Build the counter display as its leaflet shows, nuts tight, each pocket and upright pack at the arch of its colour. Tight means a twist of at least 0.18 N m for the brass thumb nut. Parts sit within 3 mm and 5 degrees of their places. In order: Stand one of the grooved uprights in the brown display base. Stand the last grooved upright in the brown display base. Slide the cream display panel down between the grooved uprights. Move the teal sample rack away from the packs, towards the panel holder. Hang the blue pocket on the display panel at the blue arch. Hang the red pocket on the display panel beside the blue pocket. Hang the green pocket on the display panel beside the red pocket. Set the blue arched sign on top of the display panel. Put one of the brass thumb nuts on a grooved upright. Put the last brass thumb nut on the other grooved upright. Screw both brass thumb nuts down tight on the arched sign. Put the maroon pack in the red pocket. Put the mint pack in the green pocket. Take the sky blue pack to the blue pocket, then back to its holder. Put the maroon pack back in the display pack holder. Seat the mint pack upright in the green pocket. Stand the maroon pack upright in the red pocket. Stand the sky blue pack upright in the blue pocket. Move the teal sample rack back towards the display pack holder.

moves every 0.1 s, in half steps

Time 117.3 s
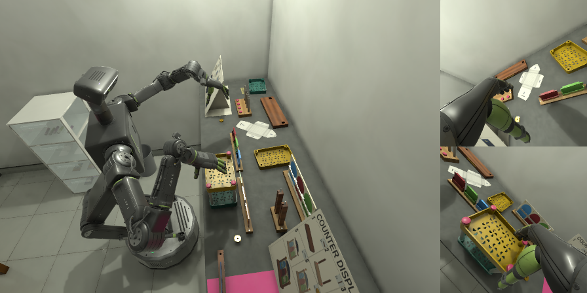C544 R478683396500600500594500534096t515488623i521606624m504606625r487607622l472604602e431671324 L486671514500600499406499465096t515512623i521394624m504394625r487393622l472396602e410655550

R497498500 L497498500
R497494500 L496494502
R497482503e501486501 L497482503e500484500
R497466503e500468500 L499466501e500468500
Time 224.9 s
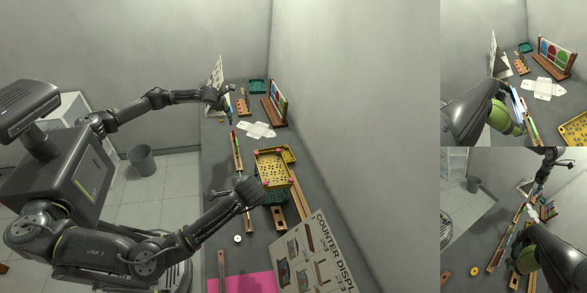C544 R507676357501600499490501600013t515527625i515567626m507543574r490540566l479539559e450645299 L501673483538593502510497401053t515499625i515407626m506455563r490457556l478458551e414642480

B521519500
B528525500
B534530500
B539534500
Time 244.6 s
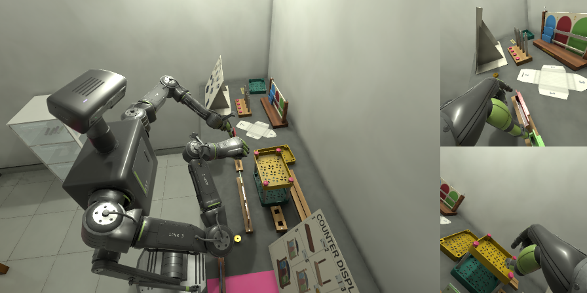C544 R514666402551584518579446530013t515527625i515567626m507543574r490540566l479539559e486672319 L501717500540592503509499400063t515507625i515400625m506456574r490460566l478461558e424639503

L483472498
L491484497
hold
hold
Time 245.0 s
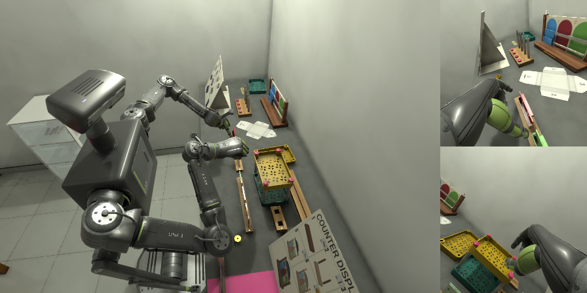C544 R513666402551584518579446530013t515527625i515567626m507543574r490540566l479539559e486672319 L499715500540591503509499400062t515506625i515400625m506456574r490460566l479461560e421638503

hold
hold
hold
hold
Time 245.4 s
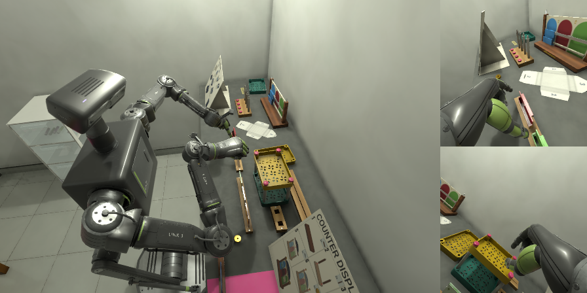C544 R513666402551584518579446530013t515527625i515567626m507543574r490540566l479539559e486672319 L499715500540591503509499400062t515506625i515400625m506456574r490460566l479461560e421638503

L499496499501506501500t500490500i500511500
L500494500503512503500t500489500i500513500
L503492500504520504500t500490500i500511500
L504492498504528504500t500491500i500511500
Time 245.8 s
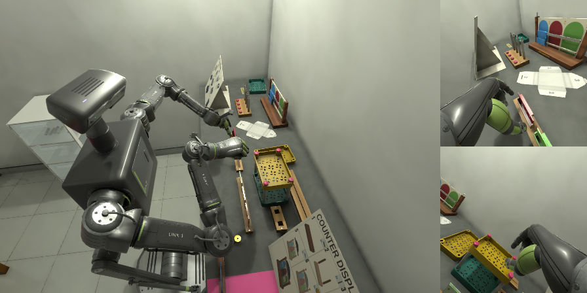C544 R513666402551584518579446530013t515527625i515567626m507543574r490540566l479539559e486672319 L500714500538593501497502400045t515495625i515413625m506456574r490460566l479461560e419638504

L504492498506532506500t500490500i500512500
L504490498506534506500t500490500i500511500
L504490498506536506500t500491500i500512500
L506490500506536506500t500491500i500505500
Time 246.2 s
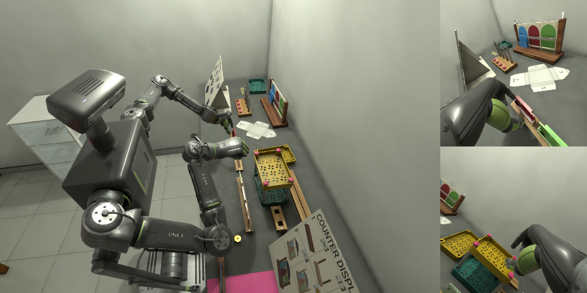C544 R513666402551584518579446530013t515527625i515567626m507543574r490540566l479539559e486672319 L501713500533594495471505404026t515483625i515427626m506456574r490460566l479461560e414638504

L506490500507536507500t500491500i500506500
L506492500507536507500t500500499
L506492500506536506500t501497499i501510499m500500499r500500498l500500499
L504490498506534506500i500502499m500500501r499500500l499500500
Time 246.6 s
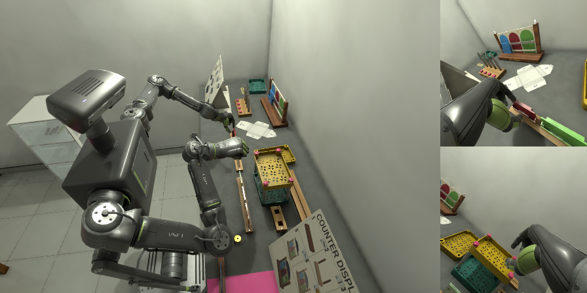C544 R513666402551584518579446530013t515527625i515567626m507543574r490540566l479539559e486672319 L502712500526596491446507416018t515478624i516434625m506456573r490460566l479461559e409637505

L504490498506534506500t500493499i500504499m500500499r500500499l500500499
L504492498504536507500t500497500i499498500m500500501r500500501l500500501
L504492498506536508500t500499500i500502500l501500500
L506490497507536507500t500496499i500506499m500500498r500499498l500500498
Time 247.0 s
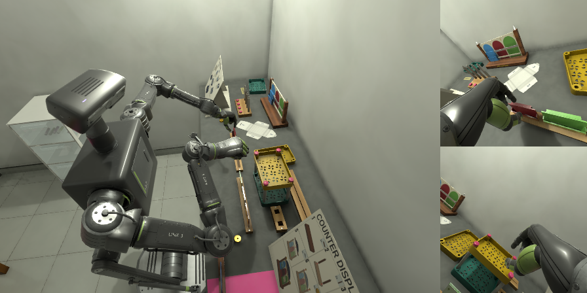C544 R513666402551584518579446530013t515527625i515567626m507543574r490540566l479539559e486672319 L503710500518598490425507434014t515475624i515435625m506457574r490460566l479461560e406637505

L507490498506536506500t500500501i500501500m500500501r499500500l501500500
L506492497506536506500t500495499i500503499m500500499r500500499l500500499
L504492498507536507500t500501501i500495501m500500501r500500501l500500501
L504490498507536507500r500500501l500500501
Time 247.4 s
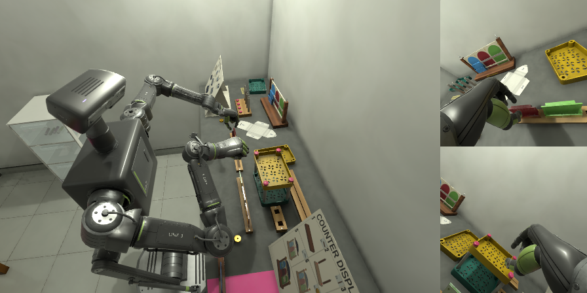C544 R513666402551584518579446530013t515527625i515567626m507543574r490540566l479539559e486672319 L504709500511599490410505457010t515472624i516436625m506457573r490460565l479461559e406637505

L506490497506536506500m500500501
L506492497506536506500i499498500
L504492496507536507500
L504492496506532506500
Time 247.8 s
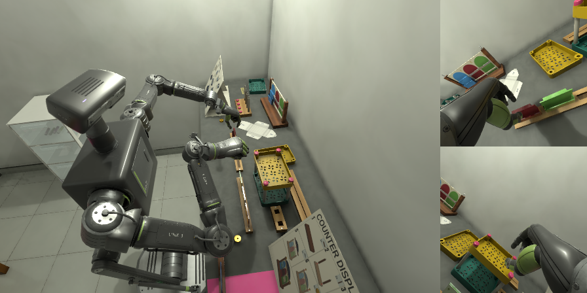C544 R513666402551584518579446530013t515527625i515567626m507543574r490540566l479539559e486672319 L506708500504600492402502482014t515474624i515433625m506457574r490460566l479461560e408636505

L503492497504524504500
L500494497503516503500
L499496499501508501500
L497498497
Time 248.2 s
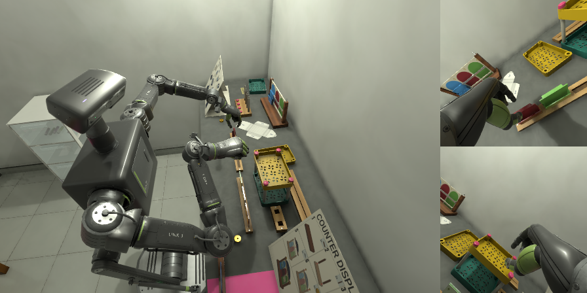C544 R513666402551584518579446530013t515527625i515567626m507543574r490540566l479539559e486672319 L506707501501600494400501492014t515474624i515433625m506456574r490460566l479461560e410636505

L497498497
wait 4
L497498497
hold
L499498499
L499498499
hold
L497502497
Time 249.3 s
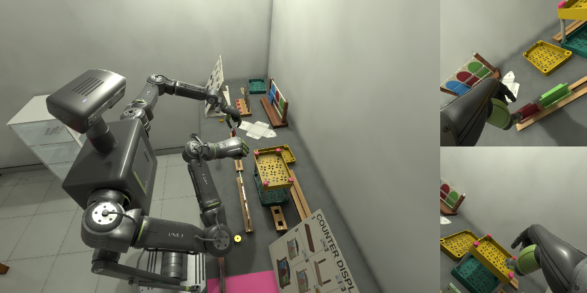C544 R513666402551584518579446530013t515527625i515567626m507543574r490540566l479539559e486672319 L506708501501600494400501492014t515474624i515433625m506456574r490460566l479461560e410636505

L497510497
L499518499
L499526499501498501500
L500528497
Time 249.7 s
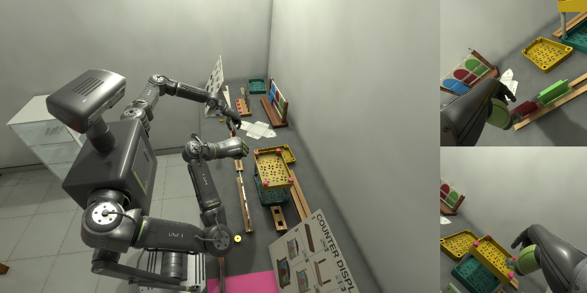C544 R513666402551584518579446530013t515527625i515567626m507543574r490540566l479539559e486672319 L506713501500600494400500491014t515474624i515433625m506456574r490460566l479461560e411637505

L500526497
L499518499
L497512497
L497506497
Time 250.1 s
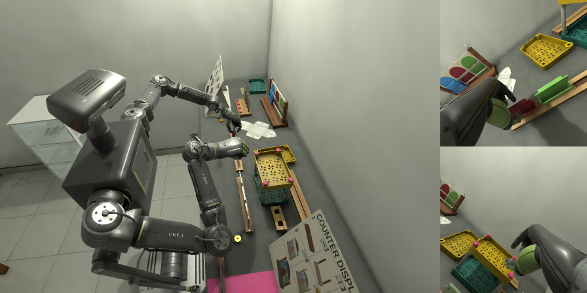C544 R513666402551584518579446530013t515527625i515567626m507543574r490540566l479539559e486672319 L506717501500600494400500491014t515474624i515433625m506456574r490460566l479461560e413638504

hold
hold
Lt500494500i500504500
hold
hold
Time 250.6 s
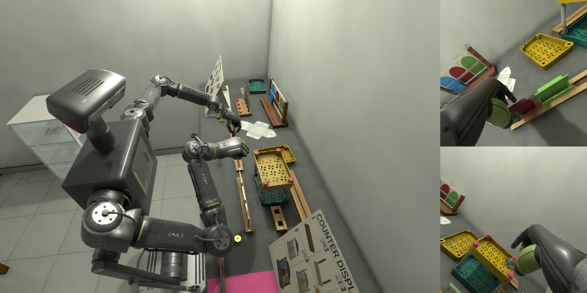C544 R513666402551584518579446530013t515527625i515567626m507543574r490540566l479539559e486672319 L506718501500600494400500491009t515470624i515435625m506457574r490460566l479461560e413638504

Lt500495500i501504500
Lt500496500i501504500
Lt500496500
Lt500495500i500504500
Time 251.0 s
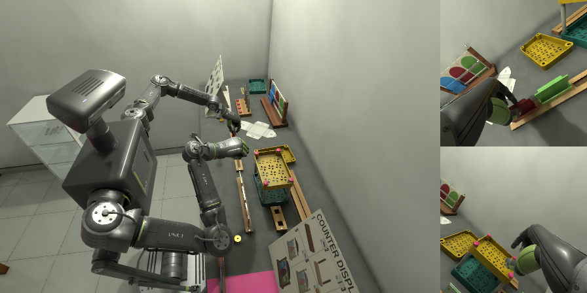C544 R513666402551584518579446530013t515527625i515567626m507543574r490540566l479539559e486672319 L506718501500600494400500491001t515465624i516440625m506457574r490460566l479461560e413638504

Li500504500
Lt500495500i500504500
Lt500498499i500502499
Lt500493498i501506498m500500498r500500498l500500499
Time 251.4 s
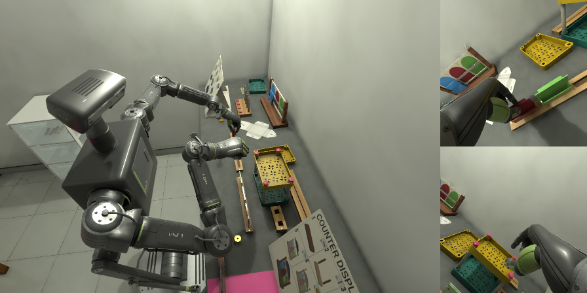C544 R513666402551584518579446530013t515527625i515567626m507543574r490540566l479539559e486672319 L506717501500600494400500491000t515462625i516441626m506457574r490460566l479461560e413638504

Lt501490496i502510496m500500497r500500497l501500497
Lt501489496i502510496
Lt501488496i502511496m500500497r500500497
Lm500500497r500500497l501500497
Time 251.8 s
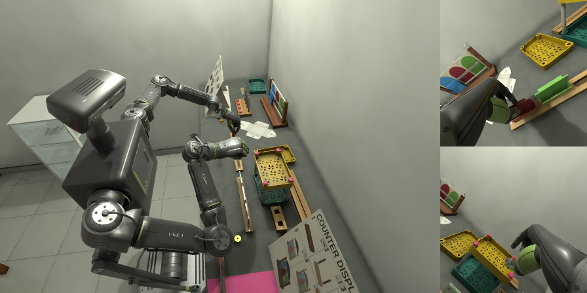C544 R513666402551584518579446530013t515527625i515567626m507543574r490540566l479539559e486672319 L506718501500600494400500491000t515461624i516442625m506456571r490460563l479461557e413638504

Lm500500497
Lt501489496m500500497r500500497
Lm500500497r500500497l500500498
hold
L498496496m500500497r500499497l500499498
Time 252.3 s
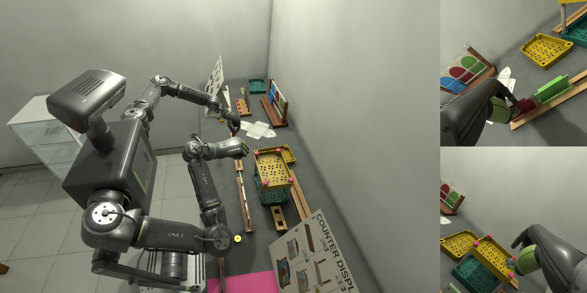C544 R513666402551584518579446530013t515527625i515567626m507543574r490540566l479539559e486672319 L506718501500600494400500491000t515461624i516442625m507456567r490460559l479461553e413638504

hold
L500496497
Lm500499498r500499499l500499499
hold
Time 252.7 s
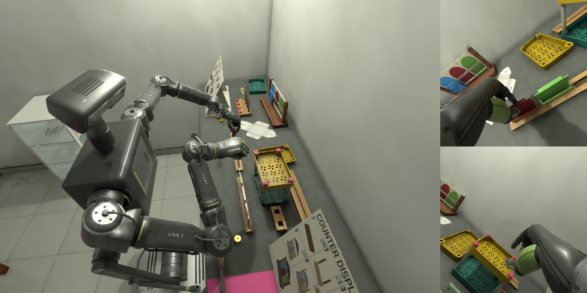C544 R513666402551584518579446530013t515527625i515567626m507543574r490540566l479539559e486672319 L506718501500600494400500491000t515461624i516442625m507456564r490459557l479459552e413638504

hold
L497490497r499499499l500499499
L497486497
L499486499506500500500
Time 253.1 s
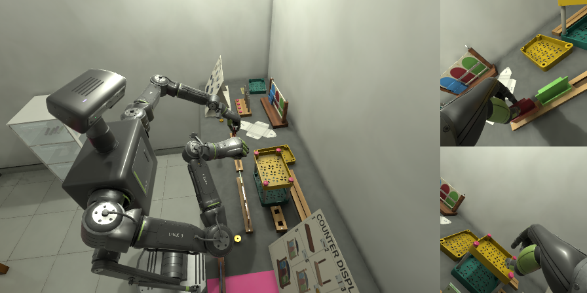C544 R513666402551584518579446530013t515527625i515567626m507543574r490540566l479539559e486672319 L506716501500600495400500491000t515461624i516442625m507455563r490458556l478458551e413637504

L499490499513500501500
L500492497
L500494497
hold
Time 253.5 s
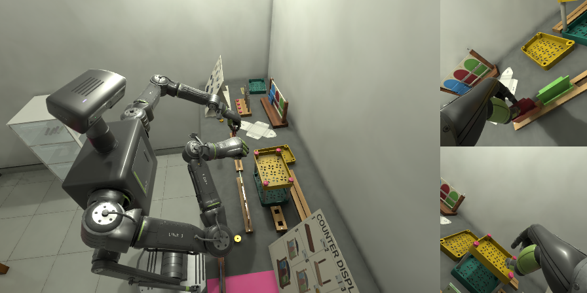C544 R513666402551584518579446530013t515527625i515567626m507543574r490540566l479539559e486672319 L507715501500600500400500491000t515461624i516442625m507455563r490458556l478458551e413637504

hold
L496502499503496494500
L493506499505496489500
L493506496
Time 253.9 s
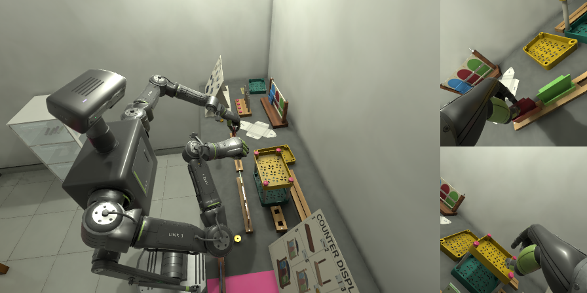C544 R513666402551584518579446530013t515527625i515567626m507543574r490540566l479539559e486672319 L506716501505600502401505490000t515461624i516442625m507455563r490458556l478458551e411637505

L497506497
L500506497
L499504499
hold
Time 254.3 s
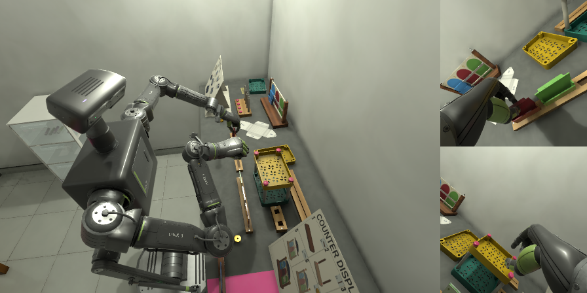C544 R513666402551584518579446530013t515527625i515567626m507543574r490540566l479539559e486672319 L506718501505600502401505490000t516461624i517442625m507455563r490458556l478458551e412638504

hold
Lt501492497i501509497r500499500
Lt500497499i500503499
Lt500501500i500499500r500501500
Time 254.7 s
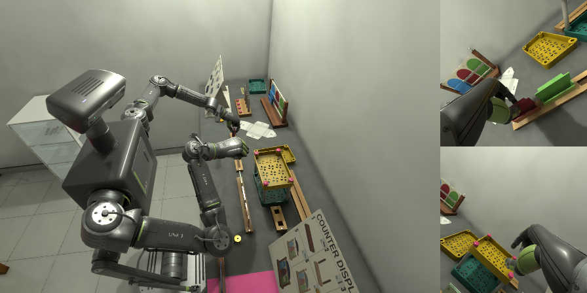C544 R513666402551584518579446530013t515527625i515567626m507543574r490540566l479539559e486672319 L506718501505600502401505490000t516462624i516442625m507455563r490457556l478458551e412638504

Lt500503500i500497500r500501500
Lt500505500i500495500
Lt500512500i499490500m500502503r500500503l500502504
Li499493500m500502505r500501504l500501503
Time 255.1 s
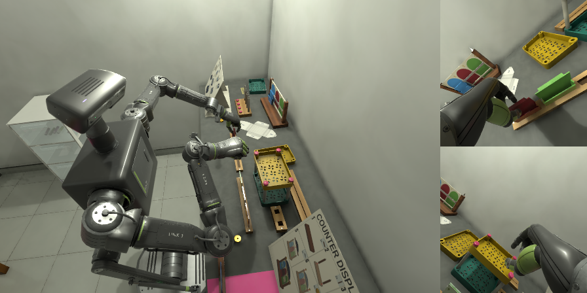C544 R513666402551584518579446530013t515527625i515567626m507543574r490540566l479539559e486672319 L506718501505600502401505490009t516469624i516434625m507456565r490459558l478459552e412638504

Lt500507500m500501508r500501507l501502506
Li499500500l500501503
Lm500499505r500500504l500500503
L498496496m500500502r500500502l500500502
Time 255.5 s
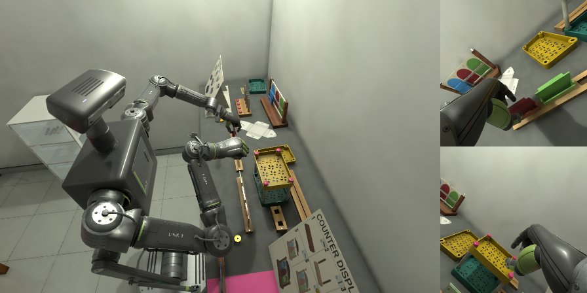C544 R513666402551584518579446530013t515527625i515567626m507543574r490540566l479539559e486672319 L506718501505600502401505490014t516474624i515432625m507457572r490460564l478460557e412638504

L498492496m500500502r500500502
L499484499m500500502r500500502l501500502
L499468499
L497454497l501500501
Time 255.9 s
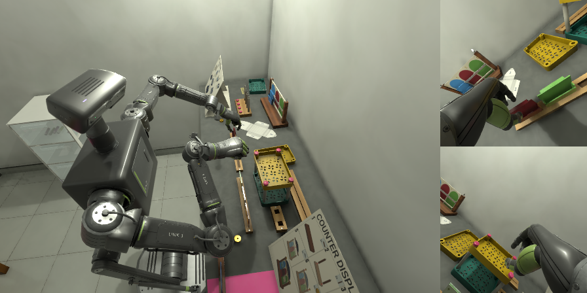C544 R513666402551584518579446530013t515527625i515567626m507543574r490540566l479539559e486672319 L506713501505600502401505490014t516474624i515432625m507457574r490460566l479460559e410637505

L498454496l500501501
L497464497
L497478497
hold
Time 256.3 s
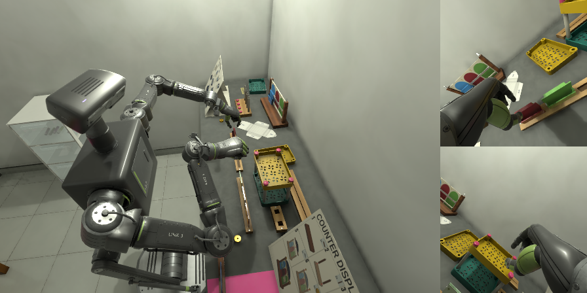C544 R513666402551584518579446530013t515527625i515567626m507543574r490540566l479539559e486672319 L506707501505600502401505490014t516474624i515432625m507457574r490460566l478461560e408636505

hold
hold
L499498499499494499500t499513500i500488500
L497498497497488497500t500525500i500476500
L494500497497480494500t500530500i500471500
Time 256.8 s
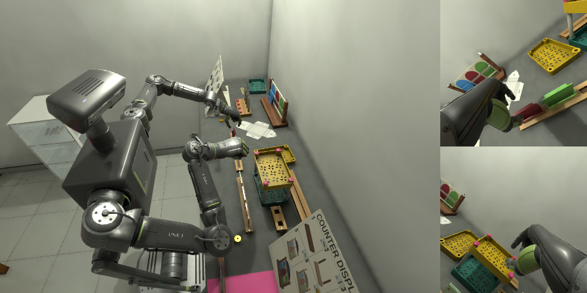C544 R513666402551584518579446530013t515527625i515567626m507543574r490540566l479539559e486672319 L506707501506600501401506485030t515484625i515422626m507457574r490460566l478461560e407637505

L493500499496472493500t500521500i500479500
L492502500493468493500
L492502500493466493500t500503500
L491502497493466493500
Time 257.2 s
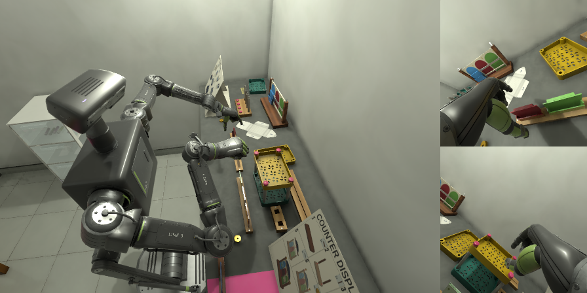C544 R513666402551584518579446530013t515527625i515567626m507543574r490540566l479539559e486672319 L505708501511599498408509463061t515505625i515401626m507457574r490460566l478461560e406637505

L491502497491464492500
L492502500491464492500
L490502499491464492500
L491502497493466493500
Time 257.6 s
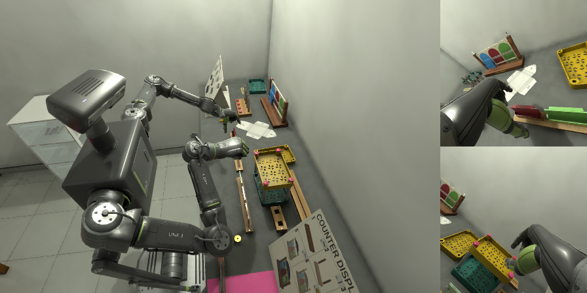C544 R513666402551584518579446530013t515527625i515567626m507543574r490540566l479539559e486672319 L503709501517598496421511439062t515506625i515401626m507457574r490460566l478461560e406637505

L491502497493464493500
L491502497491464492500
L491502497491466492500
L490502499493466493500
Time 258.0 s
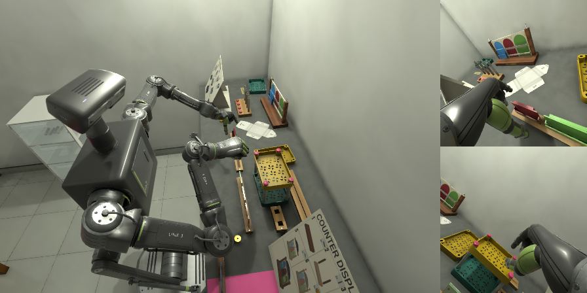C544 R513666402551584518579446530013t515527625i515567626m507543574r490540566l479539559e486672319 L502710501524597495441511420062t515506625i515401626m507457574r490460566l478461560e408638505

L491502497493464493500
L491502497493466493500
L491502497491466492500
L491502497491464492500e521498501
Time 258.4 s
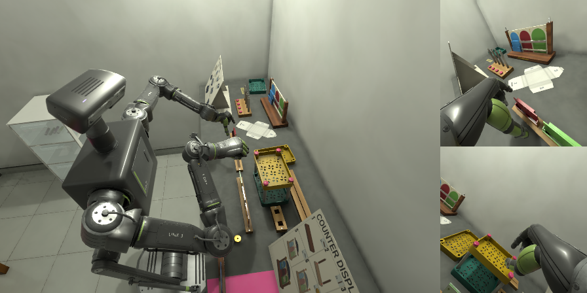C544 R513666402551584518579446530013t515527625i515567626m507543574r490540566l479539559e486672319 L501711501531595497465508407062t515506625i515401626m507457574r490460566l478461560e411638504

L491502497493464493500
L491502497493466493500
L490504496493466493500
L491502497493468493500
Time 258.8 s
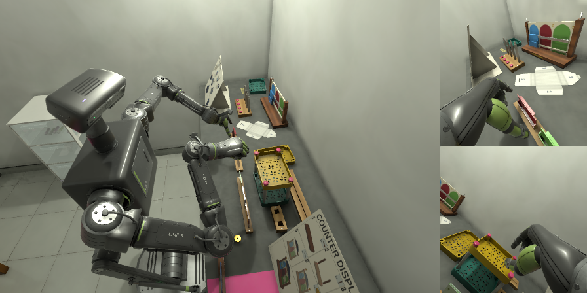C544 R513666402551584518579446530013t515527625i515567626m507543574r490540566l479539559e486672319 L499712501537593500491504400062t515506625i515401626m507457574r490460566l478461560e416639504

L493500499493470493500
L494500497494478494500
L494500497497486497500
hold
